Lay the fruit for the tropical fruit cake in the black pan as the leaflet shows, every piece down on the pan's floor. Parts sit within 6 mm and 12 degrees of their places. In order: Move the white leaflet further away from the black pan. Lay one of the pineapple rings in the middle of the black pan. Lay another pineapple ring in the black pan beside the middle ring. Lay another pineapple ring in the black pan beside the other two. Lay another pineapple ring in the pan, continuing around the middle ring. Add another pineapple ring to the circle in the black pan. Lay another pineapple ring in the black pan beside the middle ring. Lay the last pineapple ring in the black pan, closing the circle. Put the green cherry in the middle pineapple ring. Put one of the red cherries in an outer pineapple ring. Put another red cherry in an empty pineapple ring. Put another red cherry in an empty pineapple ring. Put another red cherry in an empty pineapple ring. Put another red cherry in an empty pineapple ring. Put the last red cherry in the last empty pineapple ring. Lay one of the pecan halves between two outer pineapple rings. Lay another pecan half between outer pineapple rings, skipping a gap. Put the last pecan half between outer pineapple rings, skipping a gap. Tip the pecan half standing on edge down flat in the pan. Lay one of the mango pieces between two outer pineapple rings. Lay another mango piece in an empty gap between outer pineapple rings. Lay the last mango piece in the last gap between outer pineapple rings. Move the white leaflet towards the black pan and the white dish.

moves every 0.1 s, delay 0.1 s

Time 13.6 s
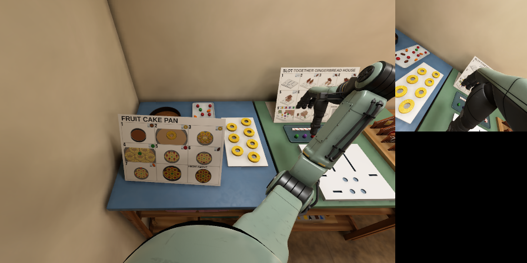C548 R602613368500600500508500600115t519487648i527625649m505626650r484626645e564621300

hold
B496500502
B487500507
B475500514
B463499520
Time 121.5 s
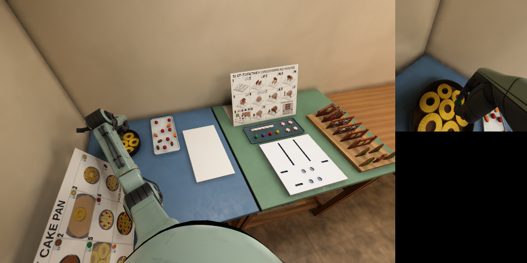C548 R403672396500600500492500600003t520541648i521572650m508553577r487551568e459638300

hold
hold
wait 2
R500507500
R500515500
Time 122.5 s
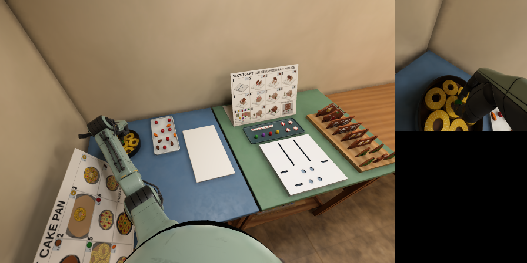C548 R402680395500600500492500600003t520541648i521572650m508553577r487551568e459640298

R501503500
hold
R500500499
hold
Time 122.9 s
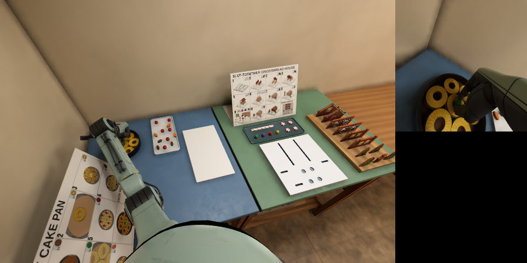C548 R402682395500600500492500600003t520541648i521572650m508553577r487551568e459640298

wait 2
Rt501505499i501496499
Rt500501500i500499500
Rt500499500i500501500
hold
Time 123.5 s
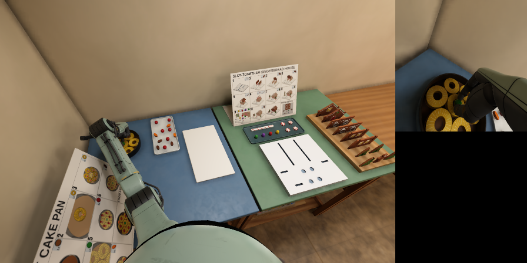C548 R402682395500600500492500600004t520540648i521572650m508553577r487551568e459641298

Rt500499500i500501500
Ri500501500
Rt500498500i499502500
hold
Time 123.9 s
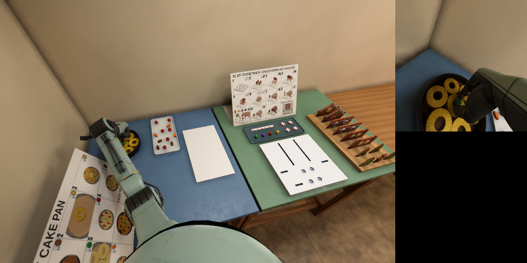C548 R402682395500600500492500600006t519538648i521574650m508553577r487551568e459641298

Ri499502500m500499505r500498505
Rt500499500i500502500r500499506
R500497500r500499507
R500491500m500500503
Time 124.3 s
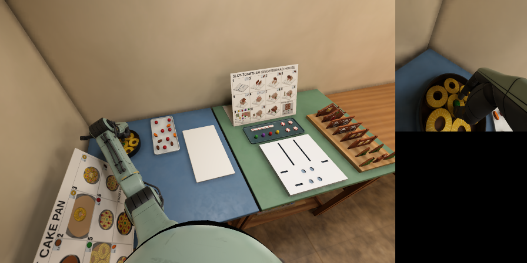C548 R402682395500600500492500600008t519537648i521577650m508552580r487549572e459641298

R503484502500501501500t500499501r500499504
R508480503500502501500m500500503r500499503
R518483506500504501500m500500503r500499503
R530489511500505501500r500500502
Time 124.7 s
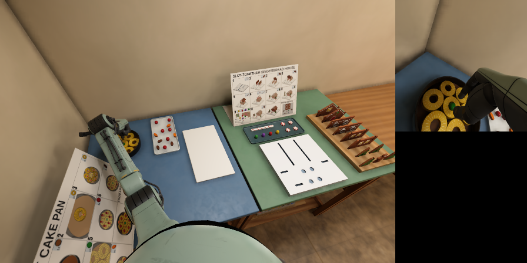C548 R403677396499600500493500600010t519536649i521578650m508552583r487549577e460640299

R539494516500506502500m500500503
R544497518499506502500m500500503
R547498518499506502500
R547498518500507502500m500501502
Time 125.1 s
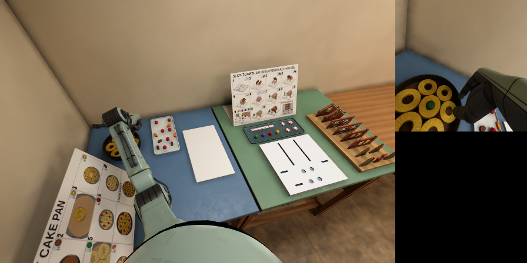C548 R419673402496600500502500600010t519535649i521578650m508552587r487548579e467642301

R547499518501507502500
R547499518501507502500
R547499518500508503500
R547499518500508503500
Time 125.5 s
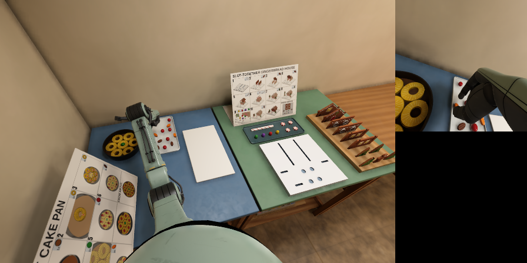C548 R440672410493600501513500599010t519535649i521578650m508553589r487548579e476643303

R544499517501507502500
R538501514501506501500
R530505511500505501500
R520509508500503501500
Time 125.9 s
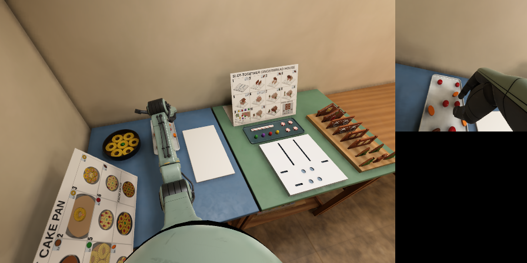C548 R459672417489599502523500597010t519535649i521578650m508553589r487548579e484643306

R511508504501502500500
hold
R501500500
hold
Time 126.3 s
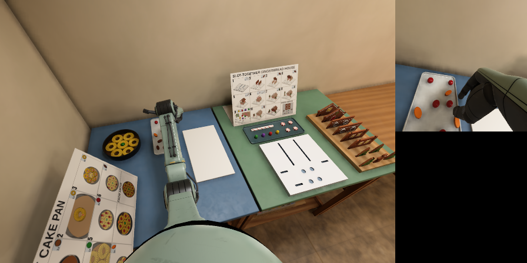C548 R465675419488599503527500596010t519536649i521578650m508553589r487548579e486643307

R500500500
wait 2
R493507504t500497500i499502500
R487515508t500496500i499503500
R491517506
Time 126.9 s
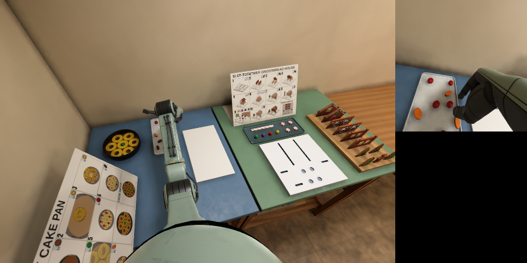C548 R464676420488599503527500596011t519535649i521578650m508553589r487548579e486643307

R497517502
R500513499
R500507499
R500503499
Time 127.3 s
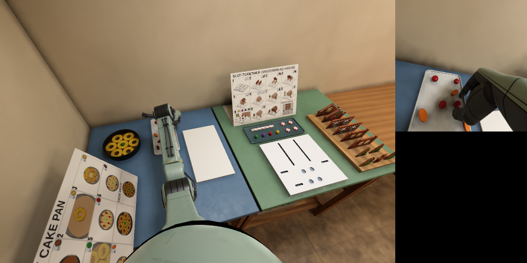C548 R462683422488599503527500596016t519532649i520580650m508553589r487548579e485642307

R500502500
hold
hold
hold
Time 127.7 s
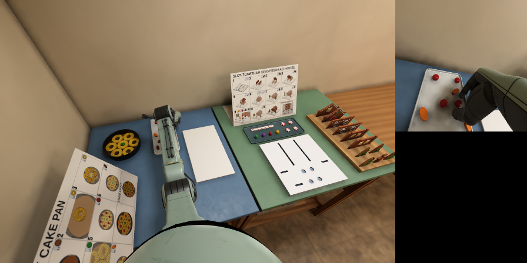C548 R462685422488599503527500596016t519532649i520580650m508553589r487548579e485643307

hold
Rt501506500i501495500
Rt501508500i501494500
Ri501493500
Rt500506500i501494500
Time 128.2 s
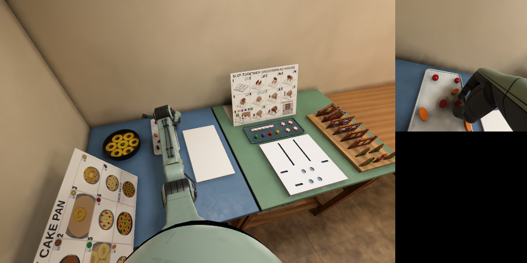C548 R462684422488599503527500596007t520538649i521575651m508553589r487548579e485643307

Rt500506500i501494500
Rt500504499i500496499
Rt501507497i501493497m500500498r500500498
Rt501510496i502489496m500500496r500500496
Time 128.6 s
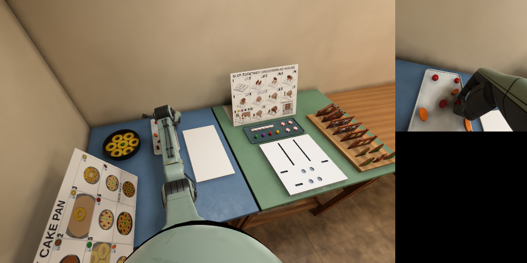C548 R462684422488599503527500596004t520540650i521573651m508553589r487548579e485643307

R500497500
R500491500t501511497i501490497m500500496r500500496
R498485499m500500496r500500497
R496481497m500500496r500500497
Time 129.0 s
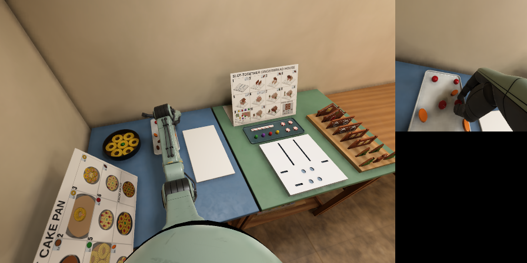C548 R462682422488599503527500596003t520541649i521572650m508553584r487549574e485643307

R489482492m500500496r500501497
R480486485
R472491479m500500497r500501497
R466493475m500500497r500501497
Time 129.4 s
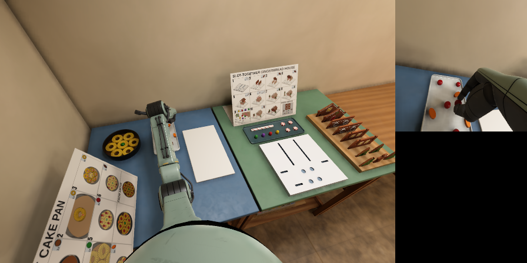C548 R455675417488599504527500596003t519541649i521572650m508553580r487550571e482643306

R462495472
R461496471m500501498r500501498
R461495472
R461495471
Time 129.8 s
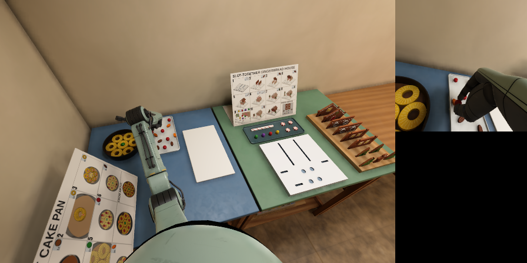C548 R438672405488599504527499596003t519541649i521572650m509554576r487551568e476646300

R462496471
R462496472
R464497474
R468500477
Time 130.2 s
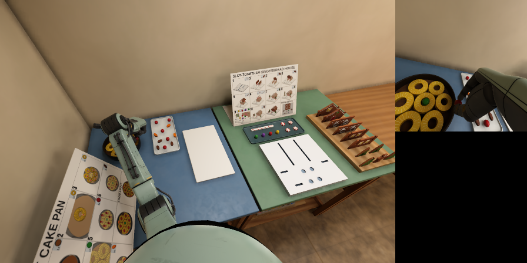C548 R421670392488599504527499596003t519541649i521572650m509554576r487551567e468648294

R475504482
R485509489
R492509494
hold
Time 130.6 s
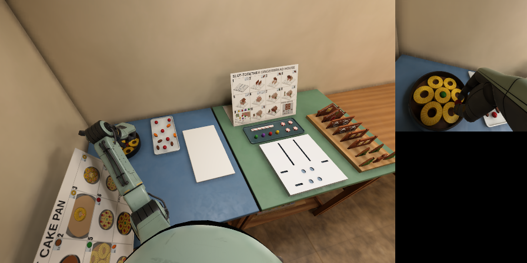C548 R412672386489599504527499596003t519541649i521572650m509554576r487551567e464648290

hold
hold
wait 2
R502508498
R503515496
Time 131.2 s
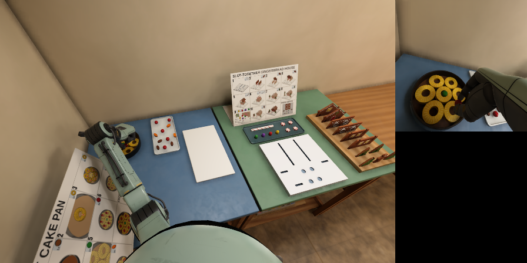C548 R411673385488599503527500596003t519541649i521572650m509554576r487551567e464648289

R502518497
R500516499
R500512500
R500507500
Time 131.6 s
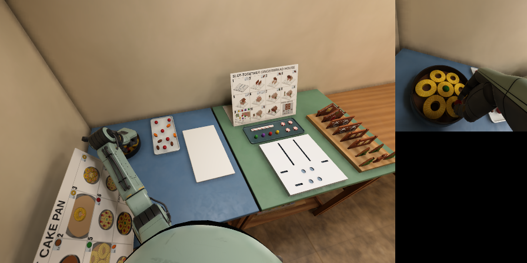C548 R412680384488599503527500596003t519541649i521572650m509554576r487551567e465650287

R500503500
hold
hold
Rt502508498i501492498r500501500
Rt500503499i500497499r500501500
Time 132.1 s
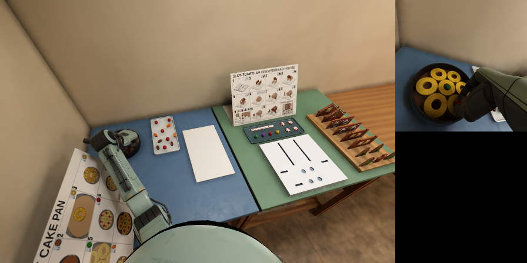C548 R412682384488599503527500596003t519541649i521572650m509554576r487551567e466651287

Rt500499500i500501500r500499500
Rr500499500
Rt500499500i500501500
Rt500499500
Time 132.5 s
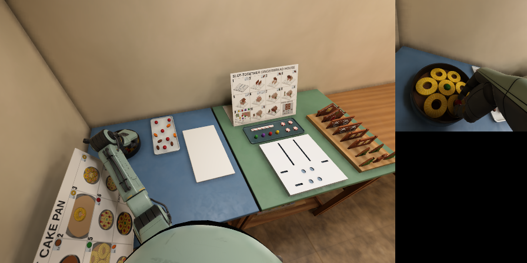C548 R412682384488599503527500596006t519539649i521574650m509554576r487551567e466651287

Rt500497500i499503500
Rt500497500
Rm500498504r500499505
Rm500499504r500497507
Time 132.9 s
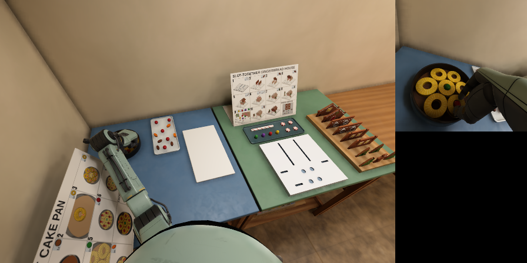C548 R412682384488599503527500596010t519536649i521576650m509554576r487551567e466651287

R500499500m499499509r500497508
R500493500r500499507
R501487501m500500504
R504482506500500501500m500500503r500501503
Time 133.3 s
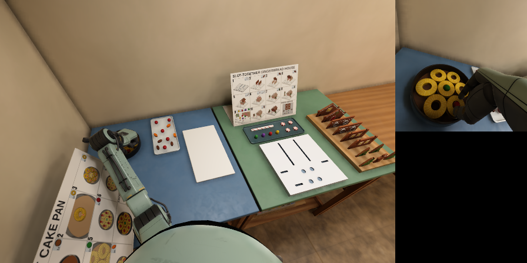C548 R412681384488599503527500596010t519536649i520577651m508552585r487547576e466650287

R509481512
R516485523500500502500m500500503
R522492533500500502500m500500503
R526496540501500502500
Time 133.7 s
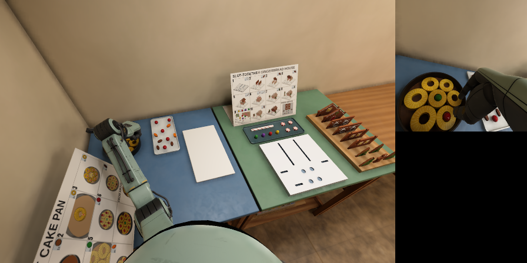C548 R417673392486599504527500596010t519536649i520577651m508552588r487548579e466648292

R528497543501500503500
R529498543501500503500
R529498543502500503500
R529498543502500503500
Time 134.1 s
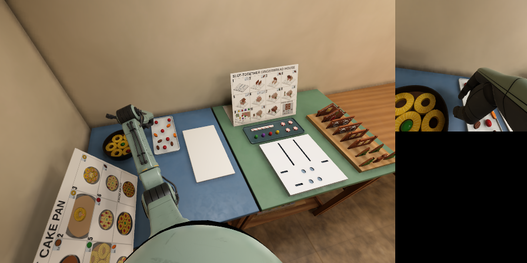C548 R429672411482598504526501596010t519536649i520577651m508552590r487548579e471642302

R529499543501500503500
R526500539502501503500
R523502533502501503500
R516507523
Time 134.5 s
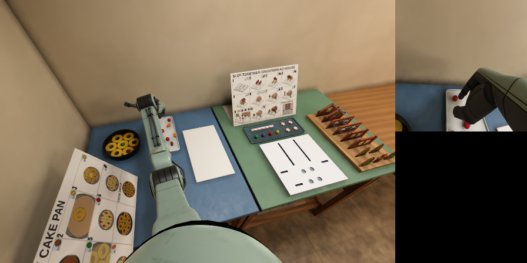C548 R441672428478597505527501596010t519536649i520577651m508552590r487548579e476634313

R509509514501500501500
R504507506
hold
hold
